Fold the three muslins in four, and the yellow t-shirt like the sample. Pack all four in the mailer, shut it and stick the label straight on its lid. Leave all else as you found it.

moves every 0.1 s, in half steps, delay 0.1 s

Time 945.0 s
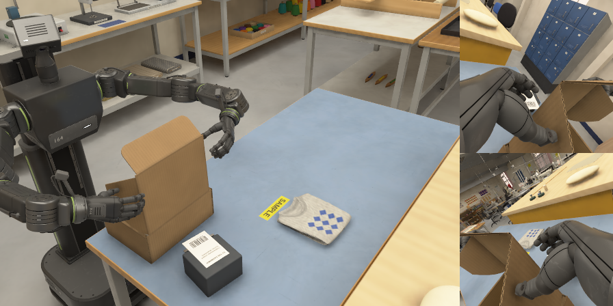C533 R429659450537534587592502460062t512502604i518576606m503577605r489577602l477578590e336655470 L476659504420533450447498584062t512498604i517423606m503423605r489423602l477422591e451657602

R506498527499492499500 L476498489499508499500
R506500524 L476498489t502500501
R506500524499498499500t502501501 L479498489499502499500t502499500
R505498520 L482500492
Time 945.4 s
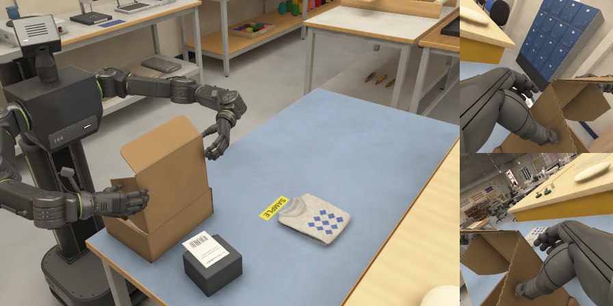C533 R431659454533534588594501465063t512501604i518576606m503577605r489577602l477578590e337656470 L472659502418534454451499587063t512499605i517423606m503423605r489423602l477422591e450657600

R502498517499500499500 L485500495499500499500
Rt502502500 L489500497t503499500
hold
hold
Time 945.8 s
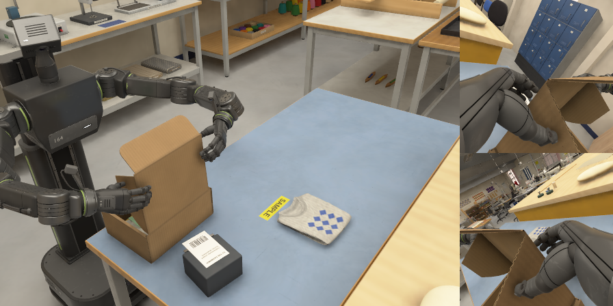C533 R432659457533535588594501465063t512501605i518576606m503577605r489577602l477578590e336656470 L470659501418534454451500587063t512499605i517423606m503423605r489423602l477422591e450658601

Lt502499500
hold
R498498504500500497500
R496498507499500496500 L493498504497498497500t502498500
R493500510496500496500 L490498507495498494500
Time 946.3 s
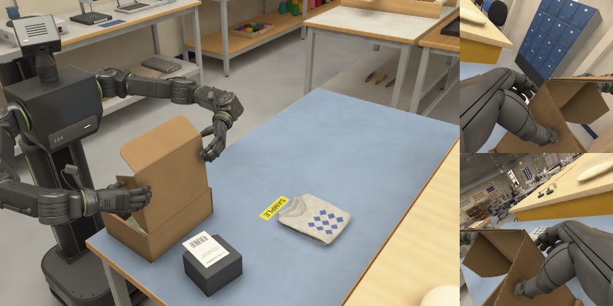C533 R432659457533535588594500465062t513502605i518576606m503577605r489577602l477578590e336657470 L470659500418534454451500587063t513499604i517423606m503423605r489423602l477422591e450658601

R488500514493500493500 L485500511493500493500
R485502516492500488500 L481500512492500488500
R482502516491500487500t501501500 L478502515491500487500
R480502519489502485500 L477504516488500487500
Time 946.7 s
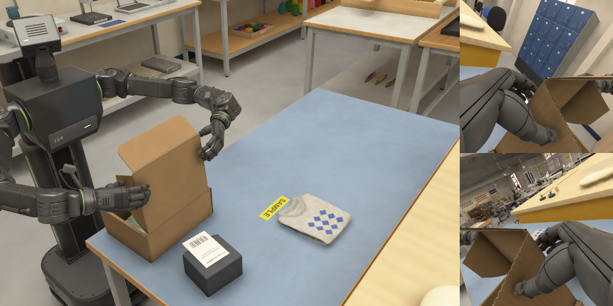C533 R431659458534536587594495465062t513502605i518576606m503577605r489577602l477578590e332659468 L468659502420536452451505587062t513498604i517423606m503423605r489423602l477422591e451659605

R478506521488502484500 L478504518488500487500
R478506521488500484500 L478506518486500485500t501500500
R480508519488500484500 L477506516486500485500
R481508521488500484500 L478508518486500485500
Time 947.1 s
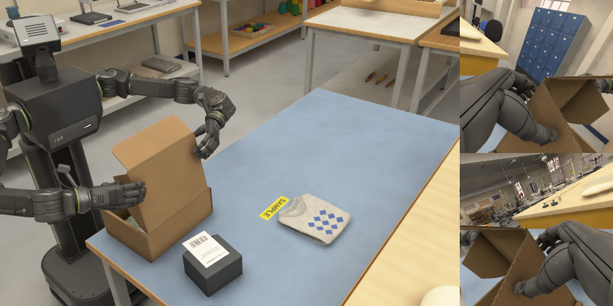C533 R427660461538539584592483465061t513503604i518576606m503577605r489577602l477578590e324662466 L464660504423539449452516586062t513498604i517423606m503423605r489423602l477422591e452662611

R481508521488500484500 L478510518488500484500
R480510519488500484500t499500500 L478510518488500484500t499500500
R481510518488500487500t499499500 L480510516488500487500
R482508516489500488500 L481508515489500488500
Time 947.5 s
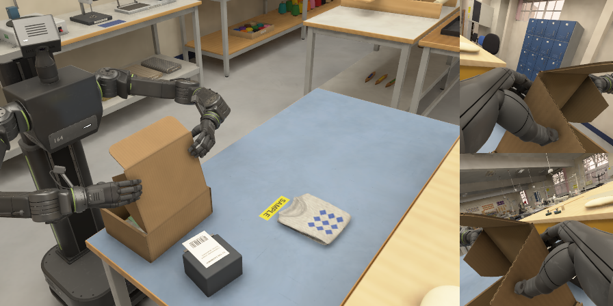C533 R424662464542542580590472467062t514503604i518577606m503577605r489577602l477578590e318666466 L461662507427543446454528584062t514498604i517423606m503423605r489423602l477422591e452666617

R485508514490498490500 L484506512490500490500
R488506511495498491500 L488506508492500491500
R493504507497500494500 L491504505
Lt500500501
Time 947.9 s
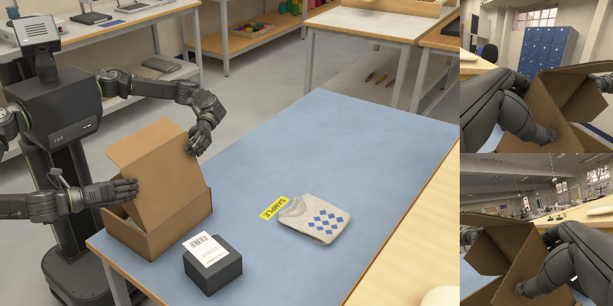C533 R422664466545544578588464470063t513502604i518578605m503577605r489577602l477578590e314669466 L458664509430544443456536582062t513498604i517423606m503423605r489423602l477422591e451669621

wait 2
Ri500498500
R498500504
R497502506497500497500 L496502504497500497500
R493504507495500494500 L493504507495500494500
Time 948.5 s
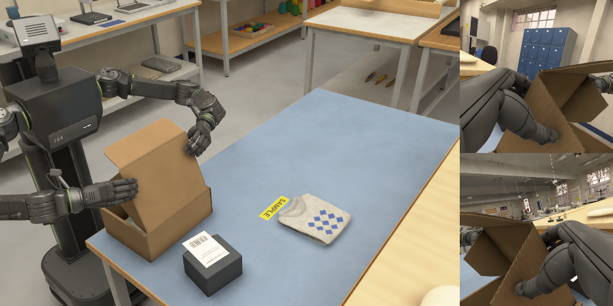C533 R421664466546544578588463469063t513502604i518577605m503577605r489577602l477578590e314670466 L458664509431544443456537582063t513499605i517423606m503423605r489423602l477422591e451669621

R488506511492500491500 L488508511492500491500t500500499
R485510514490500490500 L484510512490500490500
R482514516489498488500 L481512515491500487500
R481514518488498487500i500498500 L480516516489500485500
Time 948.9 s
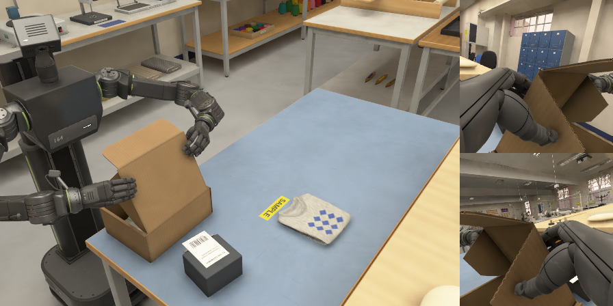C533 R420665468548545576586458471063t513502604i518577605m503577605r489577602l477578590e311672466 L457665511433545441458542580063t513499604i517423606m503423605r489423602l477422591e451672623

R481516518486498485500 L481518518488500484500t500499500
R481518515485500484500 L482518516485500484500
R481520515486500483500 L481518515485500484500
R482520516486500483500 L481520515485500484500
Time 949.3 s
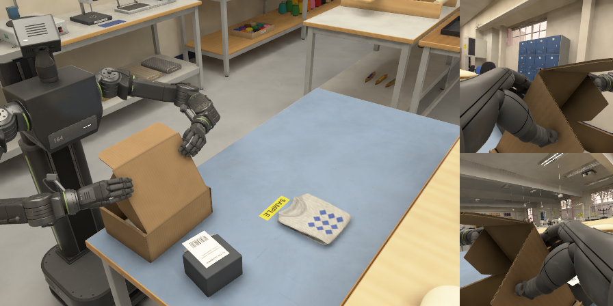C533 R417668470551547572582448476063t512501604i518577605m503577605r489577602l477578590e307676467 L454668514437547438463552577063t513499604i517423606m503423605r489423602l477422591e449676627

R484520515486500483500 L483522514485500484500t500499501
R484520515486500483500e488536514 L483522514485500484500
R484522515488500484500e490538515 L484522512485500484500t500498501
R484524512488500484500 L484522512485500484500
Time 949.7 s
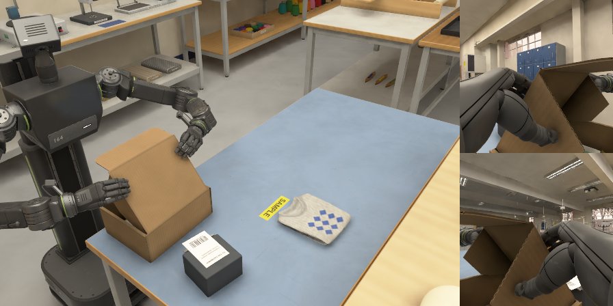C533 R414672472556547568576439480063t512501604i518577605m503577605r489577602l477578590e303681469 L451672516442547434468561572063t513499604i517423606m503423605r489423602l477422591e447682630

R487524512486498483500t500501500 L485522511485502484500
R487524512486498483500 L485524511486502483500t500499500
R488522511486498485500i499497500e499538520 L487524509488500484500t500495500i500503500m501502500
R490522510488500487500e499538520 L490522510488500487500t500489500i500505500m501503500
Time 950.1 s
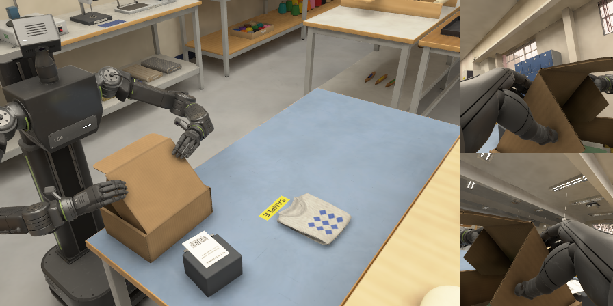C533 R412676474560547565570430486063t513501604i518577605m503577605r489577602l477578590e301687472 L449676518446547430475570566063t513498605i517423606m503423605r489423602l477422591e444688632

R491518508489500488500e501532518 L491516508490500490500t500487500i500506500m500504500r500506500l500505501
R493514507493500490500 L493512504492500491500t500492500i500504500m500502500
R496508504 L494508503i500505500m500504500r500508500l500507501
Rt500502501i500498501 Lt501498499r500506500l500505500
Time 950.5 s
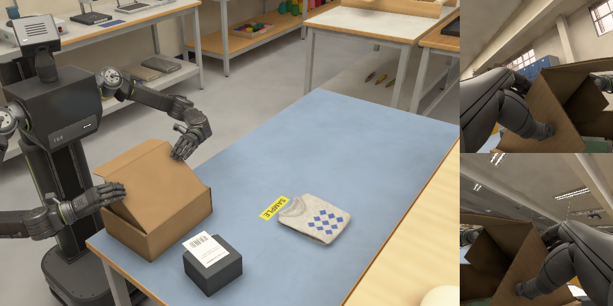C533 R410679475564547561564423492063t513501604i517576605m503577605r489577602l477578590e301693475 L448680519450546427481577561053t512491605i518425605m503426605r489426602l477425592e441692633

Lt500499500i500504500
Lt501500500i500503500
Rt500501500i500499500r500498500l500499501 Lt500501500i500502500m500501500r500501500
R499498501t500504500i500499500m500499500r500496500l500497501 Li500501500
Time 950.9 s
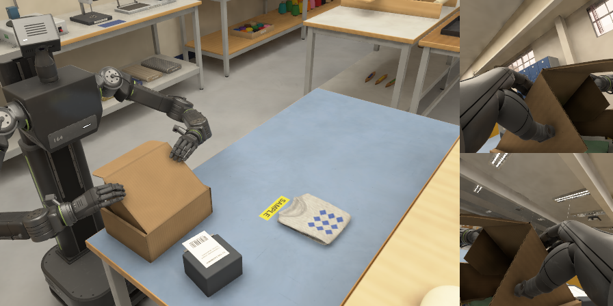C533 R410680475565546561562422492063t513501605i517576606m503577605r489577602l477578590e301694475 L447680519451546426482578560052t512493605i518426605m504428605r489432602l477431592e441693633

R492498491t500500501i500502500m500502500r500500501l499500500 Lt501501500
R484494477t500494500i500507500m500508501r500508500l500505498
R474482464t500489498i500512499m500512500r500514500l499513494
R470470462499502501500i500509499m500510500r500510499
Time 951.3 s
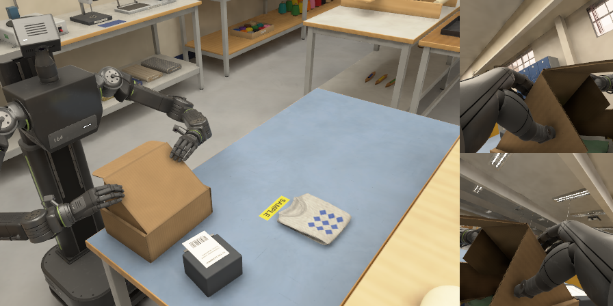C533 R409680474565546561562422492068t512499605i517579606m503580606r489578603l477576591e300693475 L447680519451546426482578560054t512494605i518426605m504428605r489432602l477431592e441693633

R477466472495508513500i500506498r500507499
R488466490495514524500l499504498
R496464501493518531500
R497460506493518534500
